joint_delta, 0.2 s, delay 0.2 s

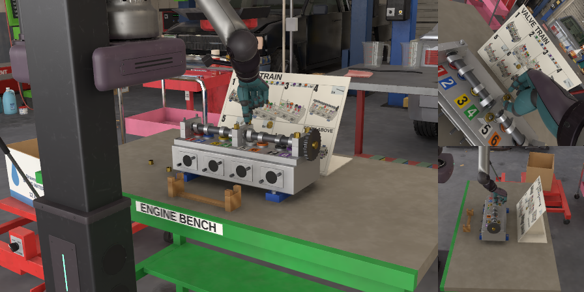R joints -24 68 -43 120 -46 -60 43, 468 -37 178, 0 -1 -100, 93 35 0, 13, tips 15 27 124, 15 67 126, 7 43 74, -10 41 66, -21 39 60. Torso joints 912. Base. Camera -735 -825 499, 77 57 -27, 59 -81 -3

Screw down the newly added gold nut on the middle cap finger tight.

R565578423286101255257501t500500500i499500499m500500500r500500499l499500500 B500500500
